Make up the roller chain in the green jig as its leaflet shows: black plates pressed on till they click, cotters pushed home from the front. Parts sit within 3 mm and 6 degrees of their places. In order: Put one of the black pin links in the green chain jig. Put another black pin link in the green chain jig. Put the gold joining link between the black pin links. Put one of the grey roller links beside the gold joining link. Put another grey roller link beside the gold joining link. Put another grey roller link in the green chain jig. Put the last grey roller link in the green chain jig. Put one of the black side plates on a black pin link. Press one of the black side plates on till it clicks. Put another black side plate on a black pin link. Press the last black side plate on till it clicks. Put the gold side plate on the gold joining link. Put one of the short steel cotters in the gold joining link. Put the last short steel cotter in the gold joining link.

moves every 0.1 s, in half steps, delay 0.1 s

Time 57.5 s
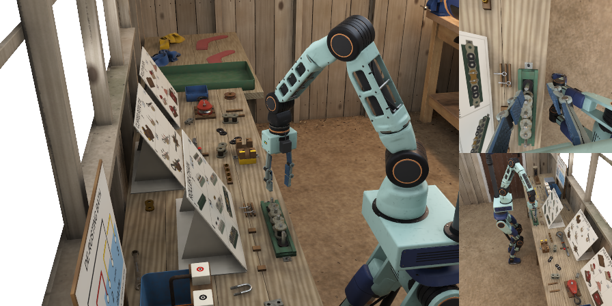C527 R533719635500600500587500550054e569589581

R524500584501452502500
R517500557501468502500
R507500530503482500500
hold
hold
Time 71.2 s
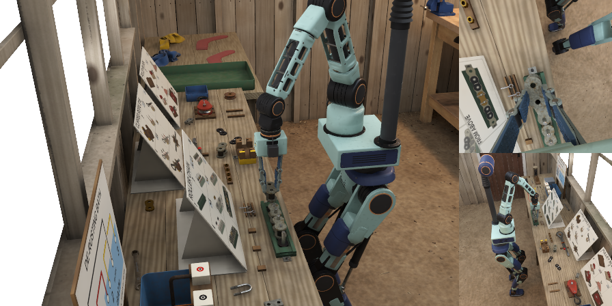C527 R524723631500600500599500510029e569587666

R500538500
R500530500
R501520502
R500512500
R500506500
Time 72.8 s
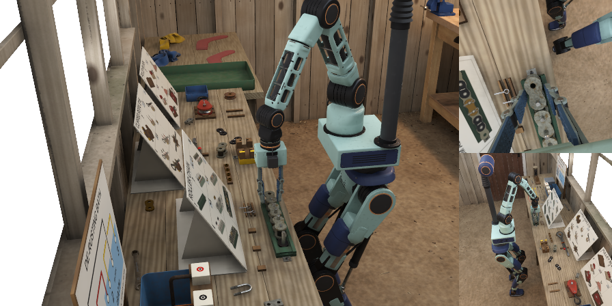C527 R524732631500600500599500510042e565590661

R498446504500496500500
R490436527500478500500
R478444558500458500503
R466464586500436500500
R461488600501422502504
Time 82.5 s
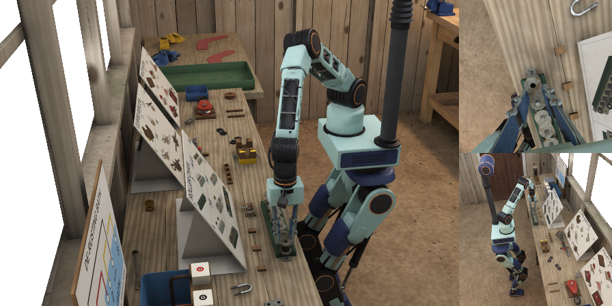C527 R529732574500600500400500491029e549611643

hold
R500500500500500500513
hold
hold
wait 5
R501474502
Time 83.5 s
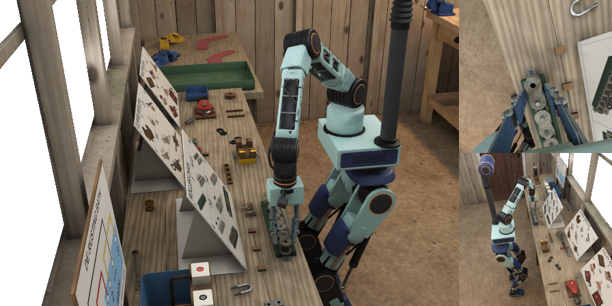C527 R529732574500600500400500491042e549611643

R499448506
R495434531500502500500
R491442559500506500500
R484464591500510500500
R481488613500512500500
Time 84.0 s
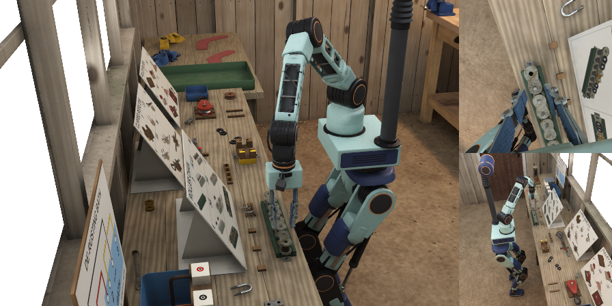C527 R528719582500600499400500494042e553600655

R479500621502512499500
R481500620502512499503
R481500620502512499500
R479500621503512500500
R478500622503514500500
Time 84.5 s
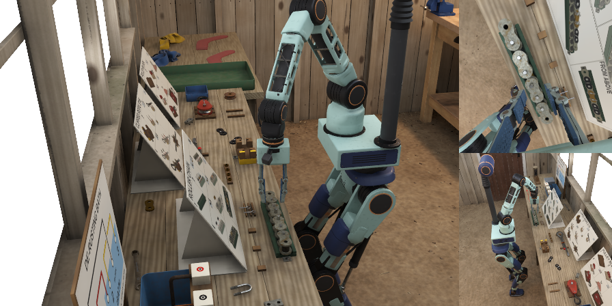C527 R523719615500600499400500506045e558589673

R479502621502514499500
R481502620502512499500
R479500624502512499500
R479500621503512500500
R481500620503512500500
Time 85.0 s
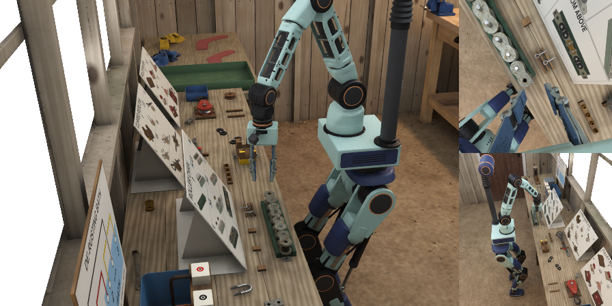C527 R517719649500600499402500518045e565584687

R480500618503512500500
R479500621502514499500
R479500624500514500500
R480500623500512500503
R480500618503512500500
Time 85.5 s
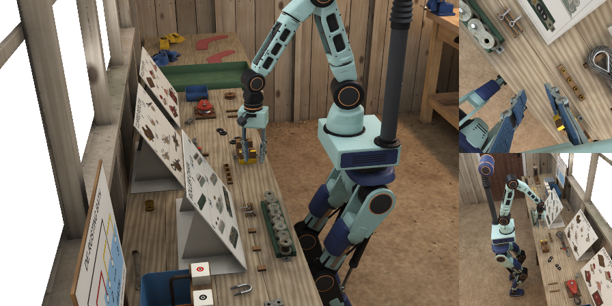C527 R512719682500600499404501530045e569582697

R478500620503514500500
R479500621503512500500
R479500621503512500500
R479500621503512500500
R479500621503514500500
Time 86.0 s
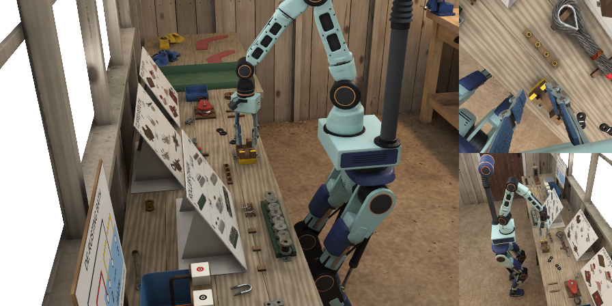C527 R507719714500600499409500541048e565584706

R479500621500514500500
R478500620500512500500
R479500621503512500500
R480502618503512500500
R481514607501512502500
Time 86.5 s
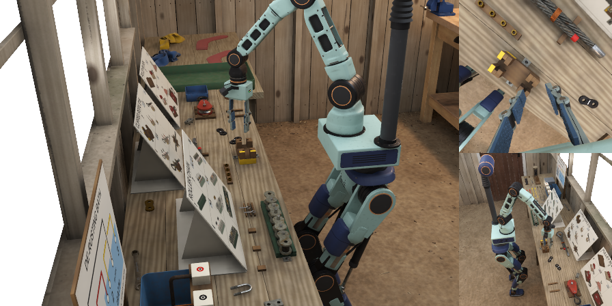C527 R502719747501600499414501551048e559590720

R485530588501510502500
R490542554503506500500
R493544525
R497528507
hold
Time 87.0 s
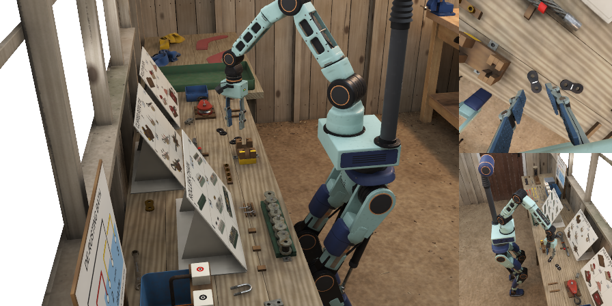C527 R499728764501600500417501556048e552597729

hold
hold
R499522496500498500500
R500544493500496500500
R499554491500496500500
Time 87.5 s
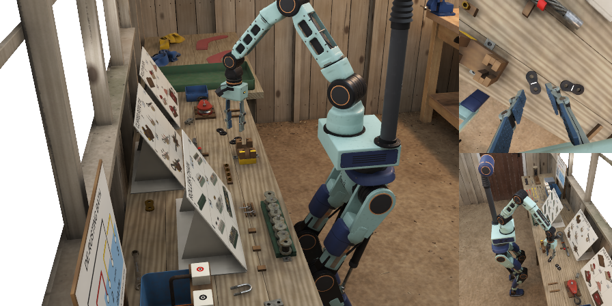C527 R499731763500600500417500555048e550599730

R499550491
R499538496498498501500
R500522500
R500508500
hold
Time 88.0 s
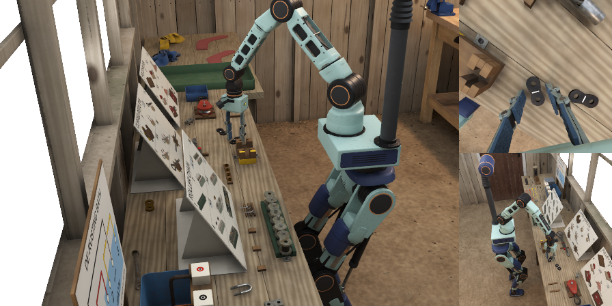C527 R499741762500600499416500554048e547603733

hold
R500502500500500500467
hold
hold
hold
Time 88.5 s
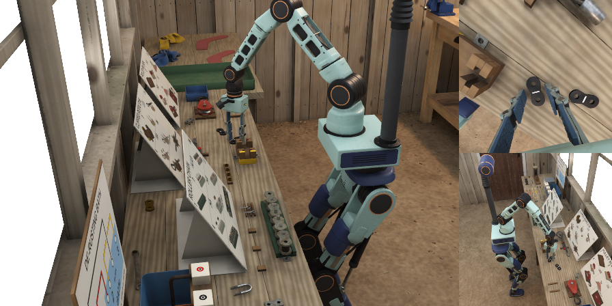C527 R499741762500600500416500553034e546603732

hold
hold
hold
hold
R500474500
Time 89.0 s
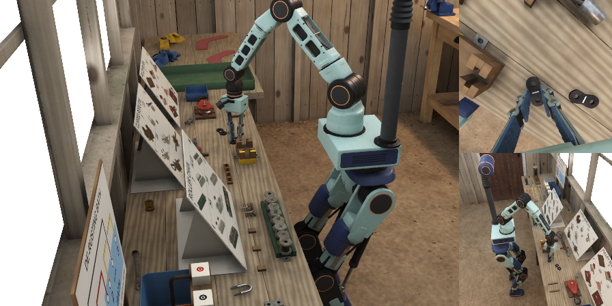C527 R499741762500600500416500553024e546603732

R502442499
R503410490
R504402475500498500500
R510424439502492499500
R517458404500488497500
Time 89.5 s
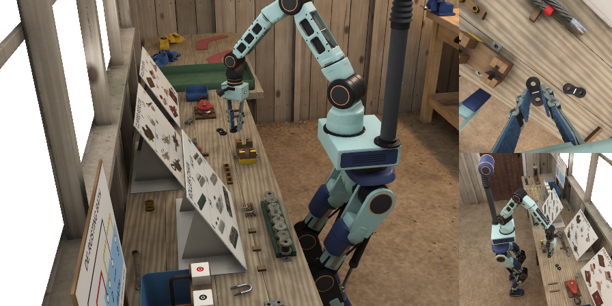C527 R500722758499600500415499553024e557592723

R520482382499488498500
R521494376499488498500
R521502376499486498500
R522502373499486498500
R522500378498486501500
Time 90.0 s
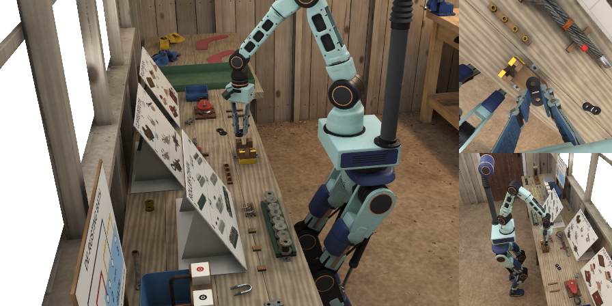C527 R505719726500600501409500542024e564585708

R522500378498486501500
R521500376497488500500
R520500377499488498500
R521500379499486498500
R521500376499486498500
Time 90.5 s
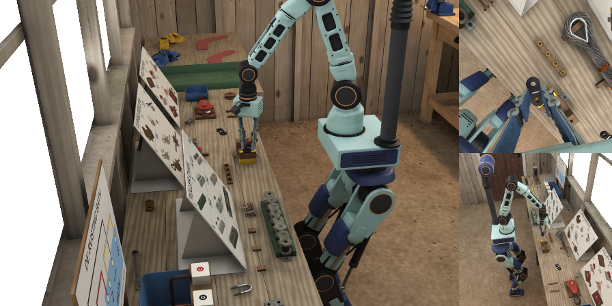C527 R510719696500600501405499532024e568582699

R521500376497488500500
R521500376497486500500
R521500376497486500500
R521500376497488500500
R520500374497488500500
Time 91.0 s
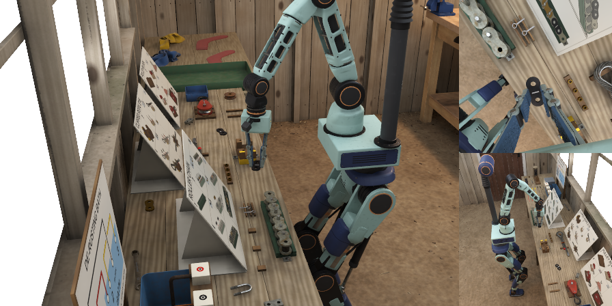C527 R516719659500600501402500518024e566583688

R521498376498486501500
R521498376498486501500
R521500376497486500500
R521500376499486498500
R520500374499486498500
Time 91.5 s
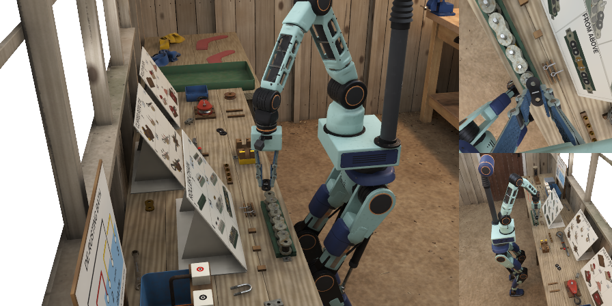C527 R522719625500600500400500506024e559588675

R521500376498488501500
R522500378498488501500
R522502383497488500500
R519508393497488500500
R512522422498492501500
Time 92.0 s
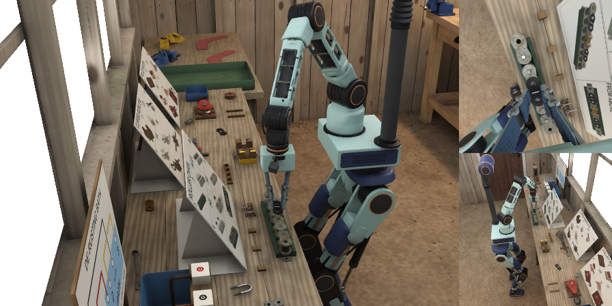C527 R527719592500600501400501494024e553599657

R508532453498494501500
R502522482
R499506496
hold
hold
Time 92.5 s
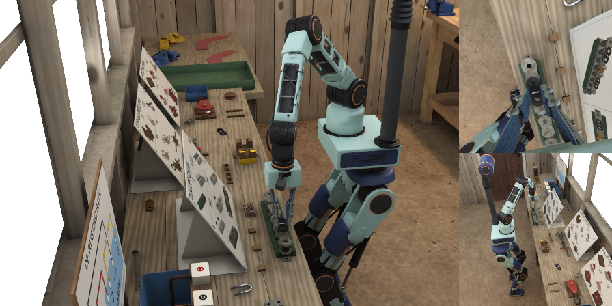C527 R529724583500600500401500490024e551603652

R500508500
R501514502500498500500
R501516502
R500512500
R500510500
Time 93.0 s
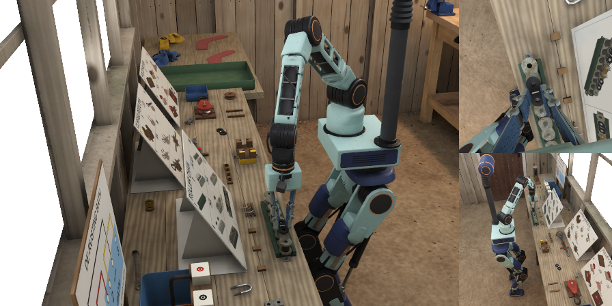C527 R529727583500600500401500489024e550604651

R500510500
hold
hold
hold
R500500500500500500510
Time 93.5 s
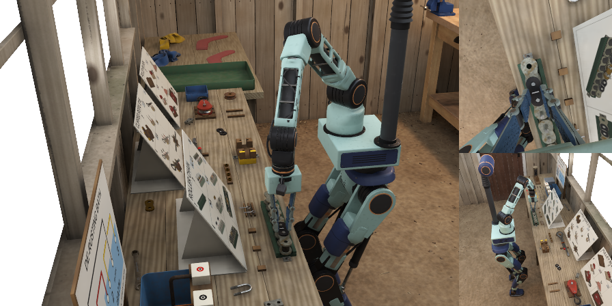C527 R529729583500600500401500489024e550605650

R500500500500500500509
hold
hold
hold
R500492500
R500486500500500500480
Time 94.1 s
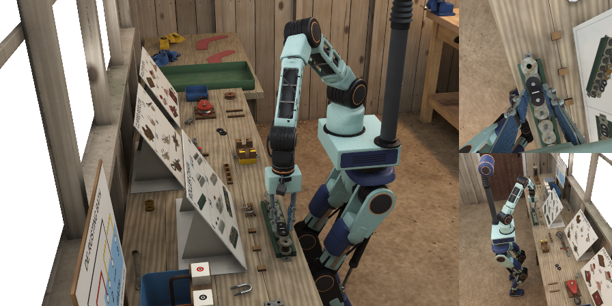C527 R529728583500600500401500489033e550604650

hold
R500496500
hold
R500500500
R500508500
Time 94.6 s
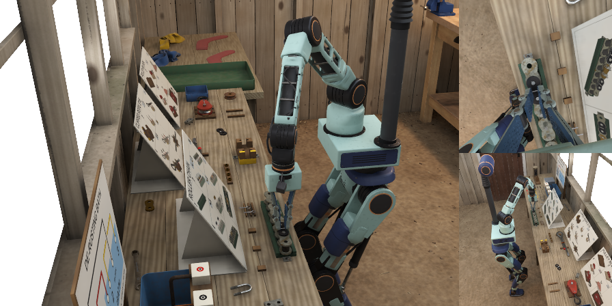C527 R529727583500600500401500489013e551604651

R500514500
R500518500
R500522500
R500528500
R500534500
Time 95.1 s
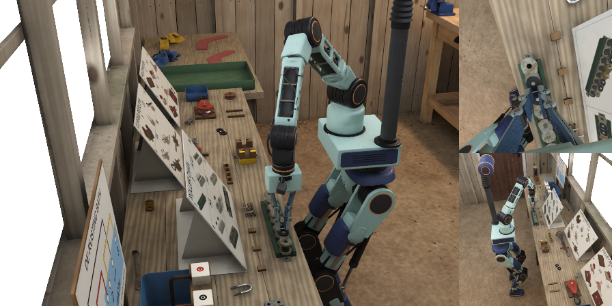C527 R529728583499600500401499489013e550605650

R500534500
hold
hold
R500508500
R499482506499502498500
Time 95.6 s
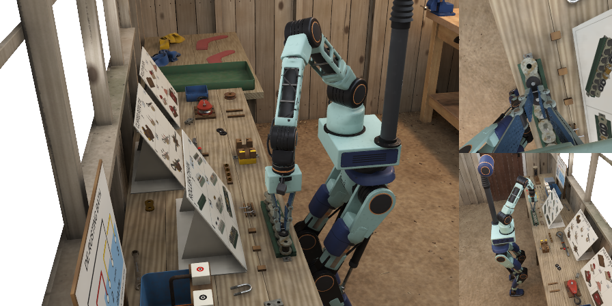C527 R529728583500600500401500489013e550605650

R493456535499514498500
R486442569500528500504
R479462597500538500500
R473488613500546500504
R471500620500550500500
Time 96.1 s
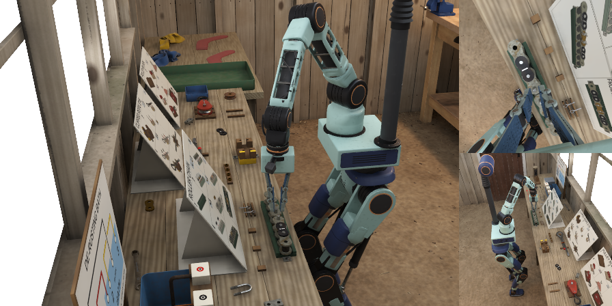C527 R525719603500600499401500516019e556593664

R472500622502550499500
R472500622502550499500
R472500622502548499505
R474502620502548499500
R472502622503550500500
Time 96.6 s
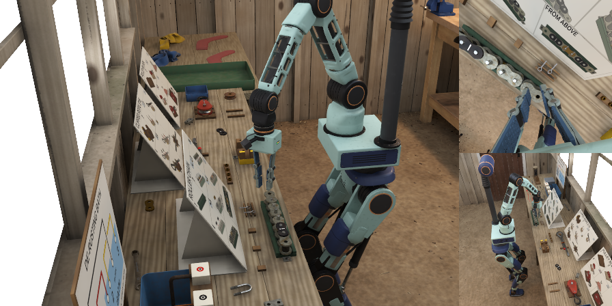C527 R517719636500600499419501559024e562586679

R472500622503550500500
R472500619502548499504
R472500622502550499500
R471500620501548502500
R472500619503548500503
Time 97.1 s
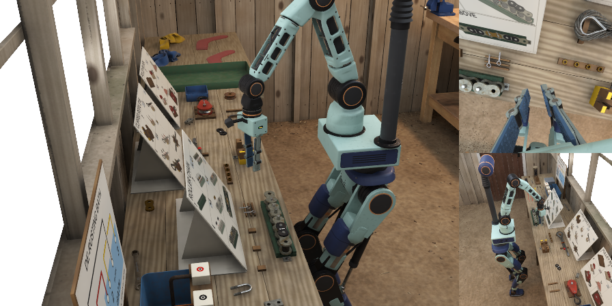C527 R510719669500600499455501589028e566583689

R472500619502550499505
R471500620502550499500
R472500622501548502500
R474502620501548502500
R472502622502550499505
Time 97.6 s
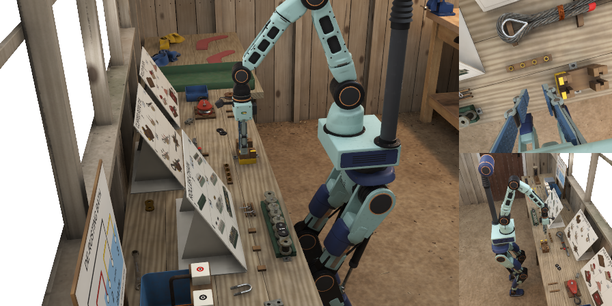C527 R503719701500600499500501600033e563584697

R471500620502550499500
R471500620503548500500
R474500620503548500500
R472500622501548502505
R472500622501550502500
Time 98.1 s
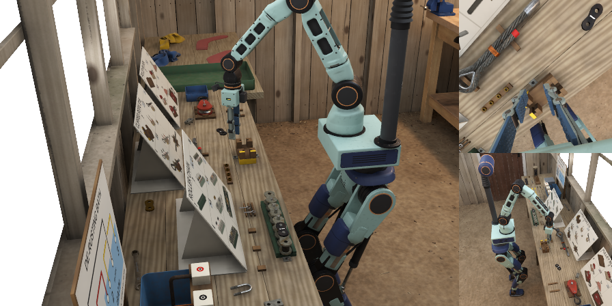C527 R496719734500600499544501590044e554589706

R472500622500550500500
R472500619502550499500
R472502619503548500504
R472502622501548502500
R472502619501548502500
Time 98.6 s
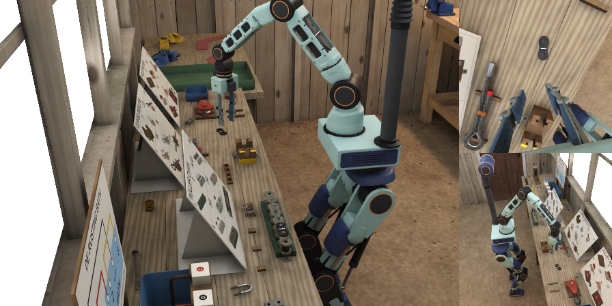C527 R488719767500600499580500560048e542600719

R476514606501544502500
R479530587501536502500
R487544557501524502500
R493546525501510502503
R497528507503502500500
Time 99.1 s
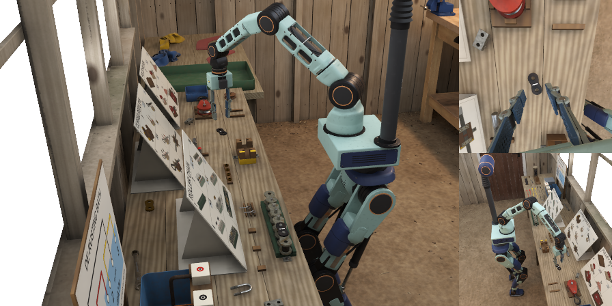C527 R484727787500600499594500535048e534613730

hold
hold
hold
hold
hold
R499522496500498500500
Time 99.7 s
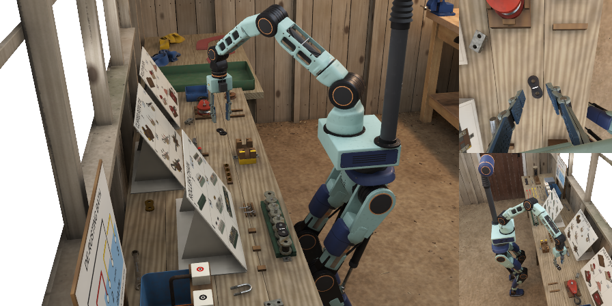C527 R484728787500600500594500535050e534613730

R501544492500496500500
R500554490500494500500
R500548493
R501538494500498500500
R499522498
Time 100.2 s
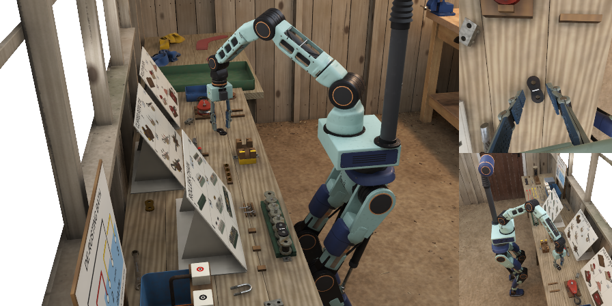C527 R484740785500600500592500538050e531618731

R500508500
R500504500
hold
R500504500500500500464
hold
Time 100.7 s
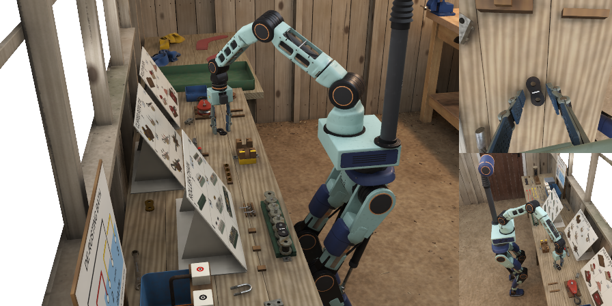C527 R484741785501600500592499539050e530618731

hold
R499504498498498501500
hold
hold
hold
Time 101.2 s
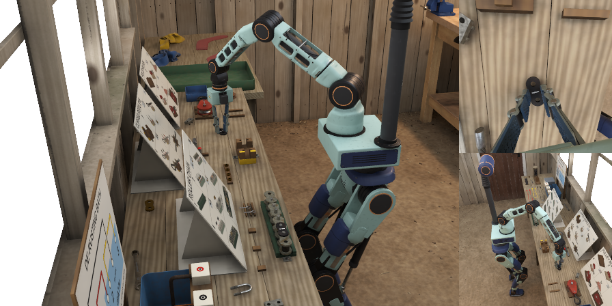C527 R484741785500600500592500539024e531618732

hold
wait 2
R500476500
R500446500
R502412499
R502400489
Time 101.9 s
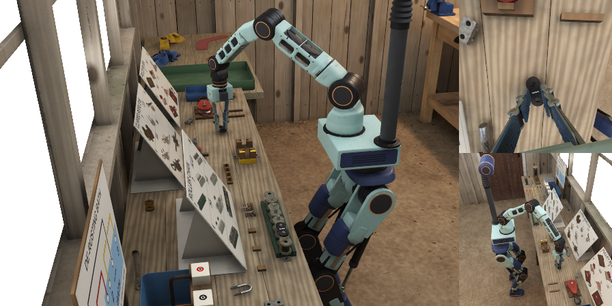C527 R484734785500600500592500539024e534613729

R512420455500502500500
R523456416499506498500
R528482388499506498500
R529494383499506498500
R530500382499506498500
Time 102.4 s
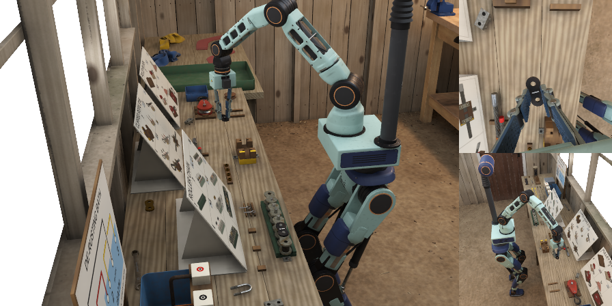C527 R489719766499600500593501536024e543598714

R532500383499506498500
R530500384499506498500
R528500388499506498500
R527500391499506498500
R529500393499504498500
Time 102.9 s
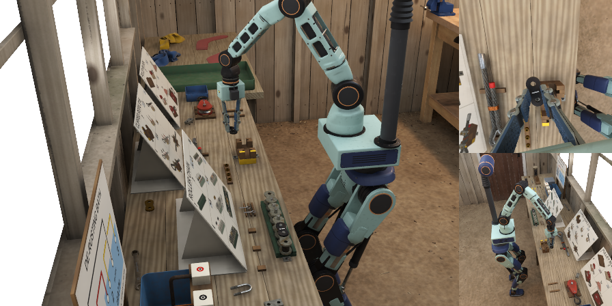C527 R496719735500600500595500530024e553589699

R529500393499504498500
R529500393499506498500
R527500391499506498500
R527500391498506501500
R528500388498506501500
